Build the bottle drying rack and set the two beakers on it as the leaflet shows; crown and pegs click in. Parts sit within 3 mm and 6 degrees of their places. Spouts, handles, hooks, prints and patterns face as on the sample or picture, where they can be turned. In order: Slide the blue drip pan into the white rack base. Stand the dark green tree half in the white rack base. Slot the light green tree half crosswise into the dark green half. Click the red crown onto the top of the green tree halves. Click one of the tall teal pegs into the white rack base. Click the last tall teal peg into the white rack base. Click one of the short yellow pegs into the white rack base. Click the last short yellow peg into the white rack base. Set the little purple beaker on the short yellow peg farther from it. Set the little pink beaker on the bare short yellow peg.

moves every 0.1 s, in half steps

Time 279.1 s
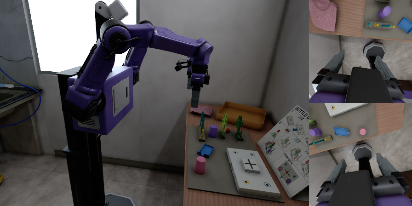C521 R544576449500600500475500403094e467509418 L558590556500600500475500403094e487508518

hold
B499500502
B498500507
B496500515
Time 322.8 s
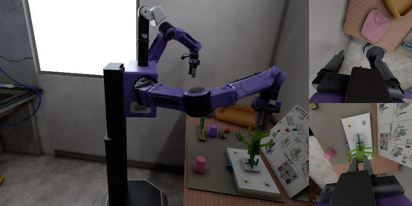C521 R615599440500600500599500484019e538561411 L574590631500600500504500400094e517508575

hold
R500500500
hold
R500502500
R500512500
R500526500
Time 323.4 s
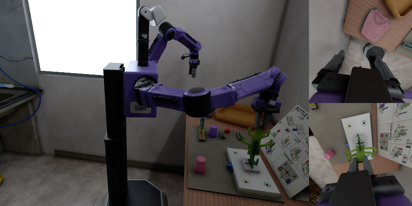C521 R615600440500600500599500484019e537561411 L574590631500600500504500400094e517508575

R500542500
R500552500
R500554500
R500550500
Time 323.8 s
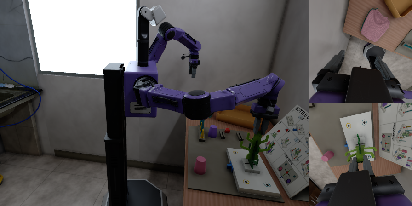C521 R615607440500600500599500484019e537563410 L574590631500600500504500400094e517508575

R500540500
R498534501
R498530501
R498528501e498516497
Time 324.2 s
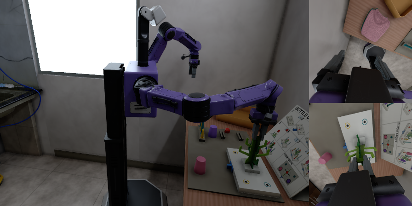C521 R615613440500600500599500484019e537565410 L574590631500600500504500400094e517508575

R500526500e502518499
R500520500
R500512500
hold
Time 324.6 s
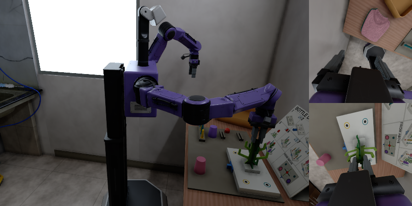C521 R615617440500600500599500484019e537568410 L574590631500600500504500400094e517508575

hold
hold
R500500500498500501517
hold
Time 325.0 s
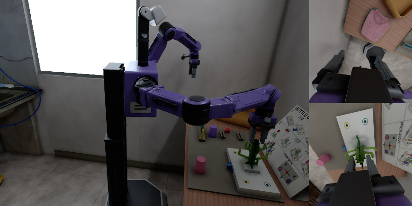C521 R615617440500600499599500484036e537568410 L574590631500600500504500400094e517508575

hold
R500500500500500500500
R500498500
R500486500
R498472501
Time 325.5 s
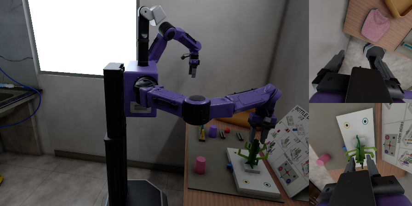C521 R615616440500600499599500484036e537568410 L574590631500600500504500400094e517508575

R499452510
R501438528
R504440564
R507450603500500500505
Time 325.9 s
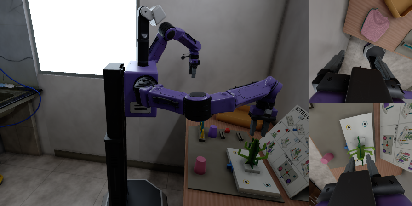C521 R615608443500600499599500484036e538564411 L574590630500600500504500400094e517508575

R508468640e552478557
R511482663500500500505e562484572
R511494677e565486584
R511498681500500500504e562484595
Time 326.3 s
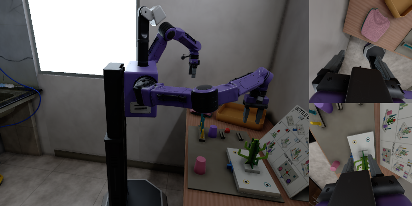C521 R617604467500600499599500484046e547560422 L574590631500600500504500400094e517508575

R510502683e564488609
R511506681502500499505
R510518680
R510534675e547508630
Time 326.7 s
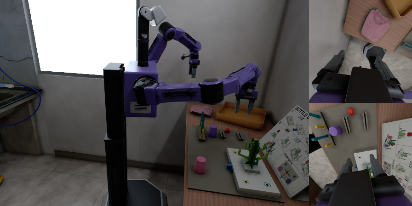C521 R619605495500600499599500484055e557558440 L574590631500600500504500400094e517508575

R509554666e536520627
R509574652e530536626
R507598632e521554613
R507616610
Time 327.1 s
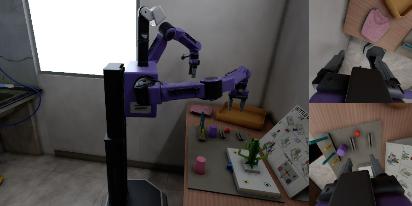C521 R620615520500600499599500484055e562563460 L574590631500600500504500400094e517508575

R506630582
R504634557
R503622534
R502604518
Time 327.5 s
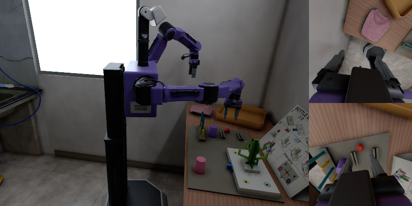C521 R620635531499600499599500484055e563572472 L574590631500600500504500400094e517508575

R503578508e497542517
R501554502e498534508
hold
R500514500
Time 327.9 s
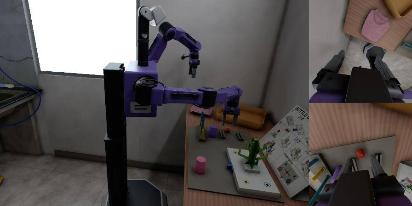C521 R621646533500600500599500484055e562578474 L574590631500600500504500400094e517508575

hold
hold
hold
R500508500500514500497
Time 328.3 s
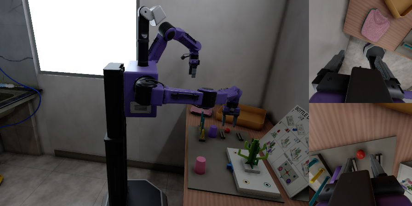C521 R621646533500600500599500484054e562579474 L574590631500600500504500400094e517508575

R499516498500530500495
R499522498500554500500
R500528500500568500500
R500534500500566500500
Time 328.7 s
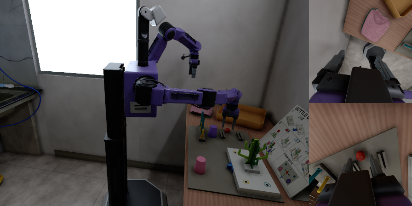C521 R621650533500600500590500457050e562579474 L574590631500600500504500400094e517508575

R500540500500554500500
R500538500
R500530500500516500500
R500518500
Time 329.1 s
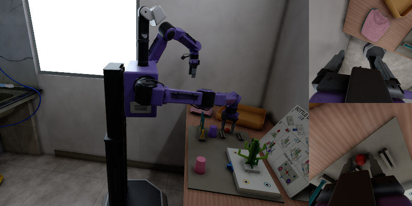C521 R621655533500600500581500441050e562581476 L574590631500600500504500400094e517508575

R499510498500502500460e498512497
R499504498500500500460
R500500500500500500460
R500500500500500500490
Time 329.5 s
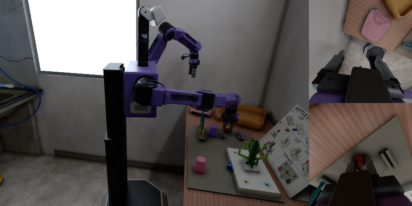C521 R621656532500600500581500441031e561582476 L574590631500600500504500400094e517508575

R500500500500500500490
R500500500500500500490
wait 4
R500488500
R499470498
R499438496
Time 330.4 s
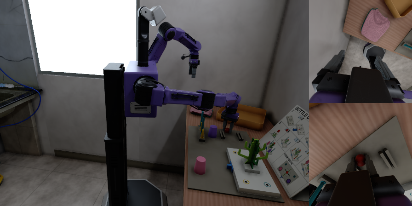C521 R621655532500600500581500441031e562581476 L574590631500600500504500400094e517508575

R500408493
R499374484e508436461
R497350471e504426452
R495338453e500422438
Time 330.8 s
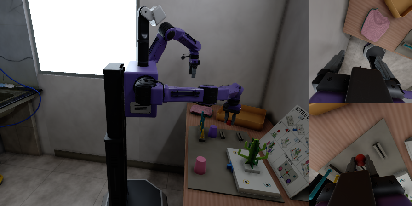C521 R621638530500600500580500441031e563572470 L574590631500600500504500400094e517508575

R495338434e495420430
R494352411e489426417
R492370393e482434407
R491394370e476450394
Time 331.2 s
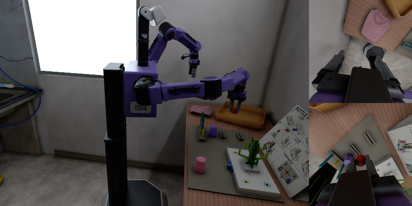C521 R620614518501600500580499441031e562560458 L574590631500600500504500400094e517508575

R489416352e467462383
R490440335e458474377
R488462324e451490374
R486480318e443500377
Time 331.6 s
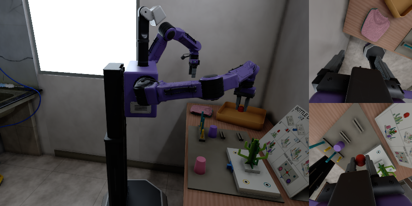C521 R619603494501600500581499441031e556555439 L574590631500600500504500400094e517508575

R487492315e438512383
R487498315e435516394
R486502318e437518407
R488506328e437524419
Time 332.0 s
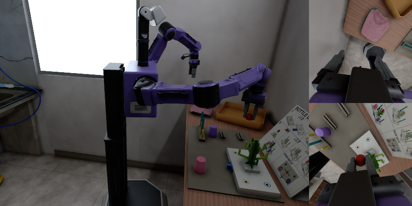C521 R617601466500600500581500441031e546557421 L574590631500600500504500400094e517508575

R489514345
R492526374
R494536403
R496538438
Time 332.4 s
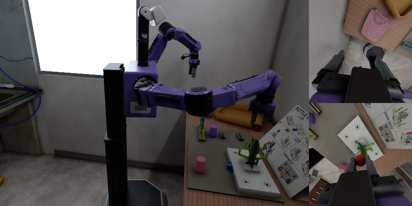C521 R615605444500600500581500441031e539561412 L574590630500600500504500400094e517508575

R497534466
R497522485
hold
R499504498
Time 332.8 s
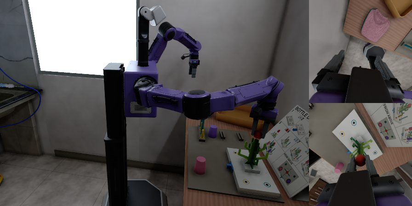C521 R615609440500600500581500441031e537563410 L574590631500600500504500400094e517508575

hold
hold
R500502500
R500506500
R500510500
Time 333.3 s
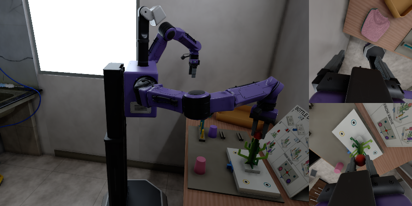C521 R615610440500600499581500441031e537563410 L574590631500600500504500400094e517508575

R498512501
R498512501
R500510500
R500508500
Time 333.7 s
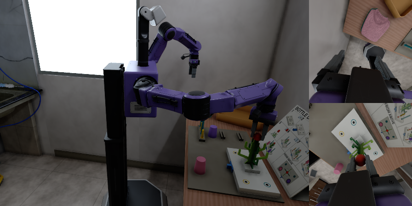C521 R615612440500600500581500441031e537563410 L574590631500600500504500400094e517508575

R500508500
R500510500
R500512500
R500514500
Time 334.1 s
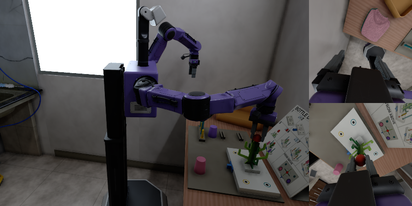C521 R615613440500600500581500441031e537564410 L574590631500600500504500400094e517508575

R500516500
hold
hold
hold
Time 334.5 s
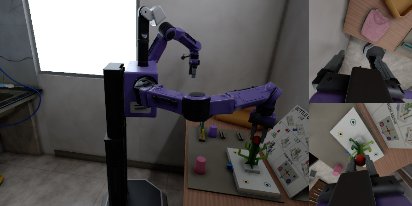C521 R615615440500600500581500441031e537565410 L574590631500600500504500400094e517508575

hold
R500516500
R501530497
R501538497
R501542497e502520499
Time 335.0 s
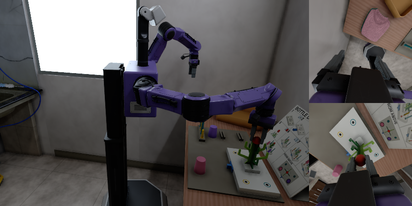C521 R615616440501600500580499441031e537565410 L573590631500600500504500400094e517508575

R502542496
hold
R502514496
R501500497
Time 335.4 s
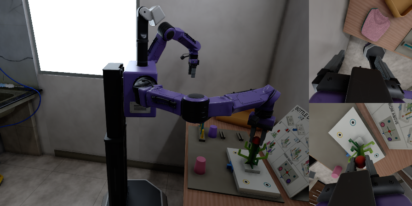C521 R615618440501600500581499441030e537566410 L573590631500600500504500400094e517508575

R501492497
R501486497
hold
R497488502
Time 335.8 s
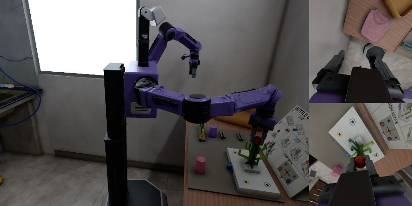C521 R615617439500600500581500441030e537566410 L574590630500600500504500400094e517508575

hold
hold
hold
hold
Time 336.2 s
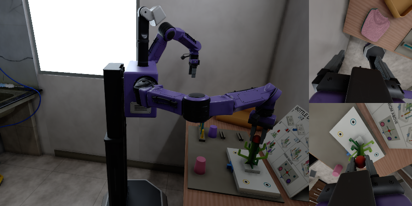C521 R615616440500600500581500441030e537565410 L574590631500600500504500400094e517508575

hold
R500512500
R502526499
R502536496
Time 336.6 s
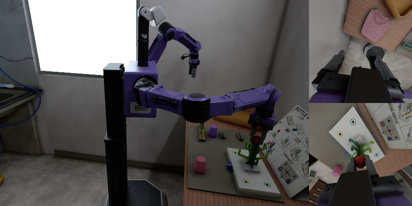C521 R615617440500600499581500441030e537566410 L574590631500600500504500400094e517508575

R502536496
R499536496
R501534494
R502520496
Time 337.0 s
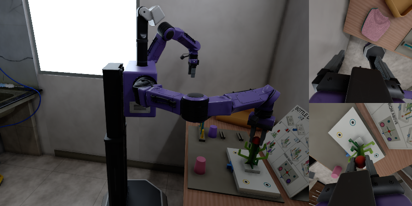C521 R615618440502600499581498441030e536566410 L573590631501600500504500400094e517508575

R501504497
R499494498
R499488498e500500500
R497486499
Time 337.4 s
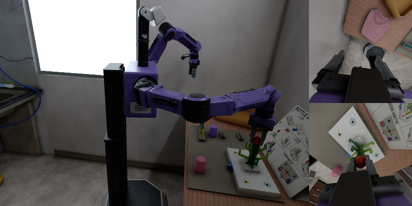C521 R615618439500600499581500441030e536566410 L574590631500600500504500400094e517508575

hold
hold
hold
hold
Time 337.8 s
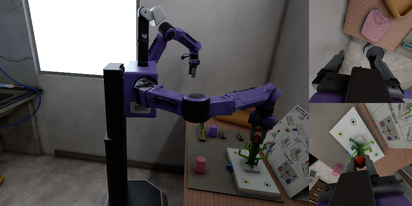C521 R615616440500600500581500441030e536566410 L574590631500600500504500400094e517508575

hold
R500506500
R500512500
R500512500
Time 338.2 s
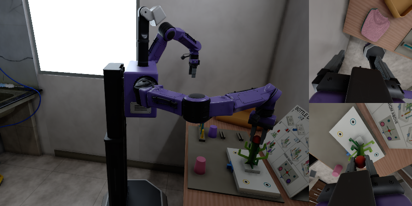C521 R615617439500600500581500441030e537566410 L574590631500600500504500400094e517508575

R500508500500500500512
R500504500
hold
hold
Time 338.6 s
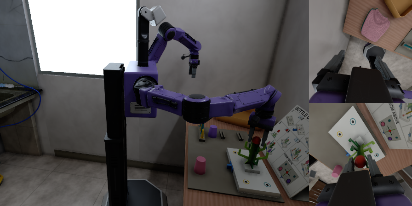C521 R615618439500600500581500441042e537566410 L574590631500600500504500400094e517508575

R498496501
R500478500
R500458500
R500448500
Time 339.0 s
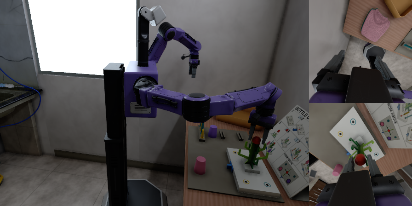C521 R615614439500600500581500441042e536565410 L574590631500600500504500400094e517508575

R501450502
R499466503
hold
R500494500
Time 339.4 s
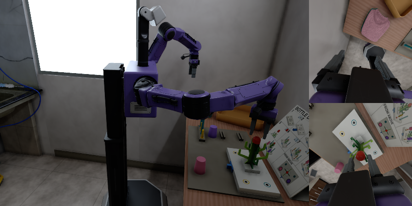C521 R615609440500600500581500441042e537563410 L574590631500600500504500400094e517508575

hold
hold
hold
R500500500500500500460
R500500500500500500460
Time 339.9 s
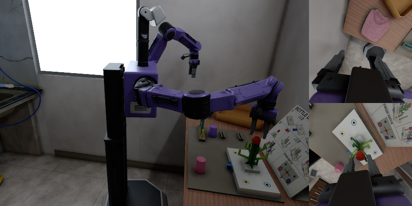C521 R615609440500600500581500441025e537562410 L574590631500600500504500400094e517508575

R500500500500500500460
hold
hold
R500506500
R500514500
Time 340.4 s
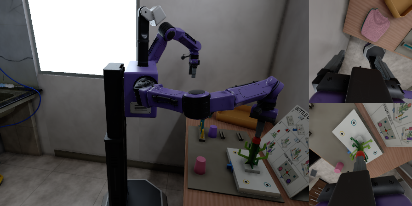C521 R615609440500600500581500441000e537562410 L574590631500600500504500400094e517508575

R500522500
R502526499
R502524499
R501530497
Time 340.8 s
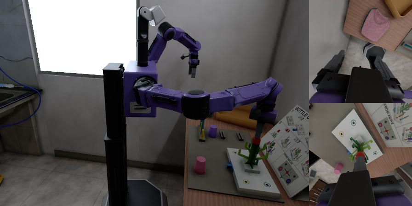C521 R615610440501600500581499441000e537563410 L573590631500600500504500400094e517508575

R501534497
R502536496
R502540496
R504542495e504520499
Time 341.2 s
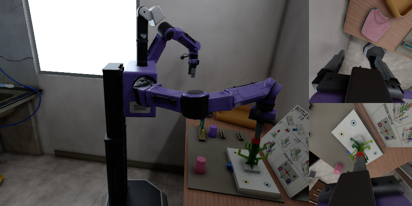C521 R615610440502600500580498441000e537563410 L573590631500600500504500400094e517508575

hold
hold
hold
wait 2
R504546495
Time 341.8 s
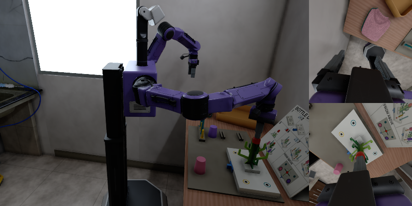C521 R615610440502600499581498441000e537564410 L572590631501600500504500400094e517508575

R504550495
R504550495
hold
hold
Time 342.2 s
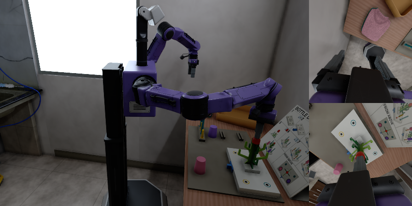C521 R615611440502600499581498441000e537564410 L572590631501600500504500400094e517508575

hold
R503518498
R502490499
R503472501
R501458504
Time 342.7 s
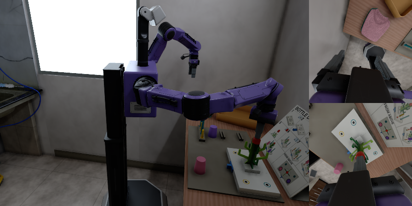C521 R615610439500600499581500441000e537563410 L574590631500600500504500400094e517508575

R486440523
R471436550500500500514
R454448587e498476504
R442466619500500500512e503478508
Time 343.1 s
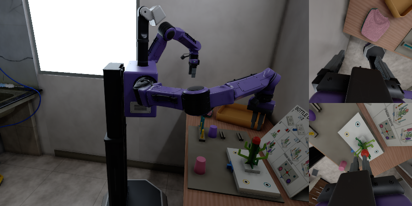C521 R612601446500600500581500441014e537559411 L573589631500600500504500400094e517508575

R429484644e509480513
R420492660500500500510e516478521
R414496668e526474533
R413500670501500502508e532470541
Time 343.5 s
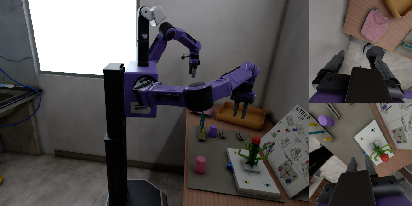C521 R601599469501600499580499441028e539556414 L574590631500600500504500400094e517508575

R414506668e541470555
R416514667e547474565
R418528663e551480574
R421542657e553488580
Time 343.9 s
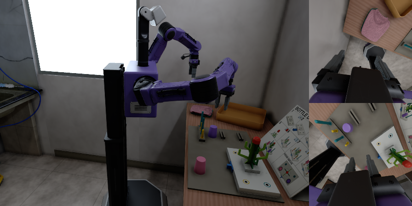C521 R588600495500600499580499441036e546551423 L574590631500600500504500400094e517508575

R429564637e550504577
R440580613e547520568
R457588581
R473586554
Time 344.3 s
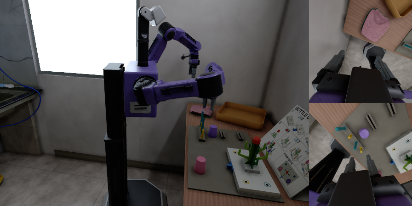C521 R578611514500600499580499441036e553552435 L574590631500600500504500400094e517508575

R485572529
R493552514
R497530507
hold
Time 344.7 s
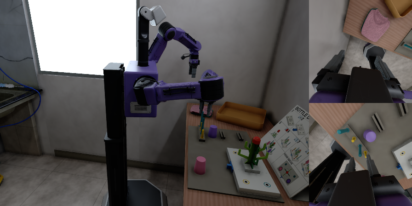C521 R576620518500600500580500441036e555556437 L574590631500600500504500400094e517508575

R498506501
hold
hold
hold
R500510500500500500495
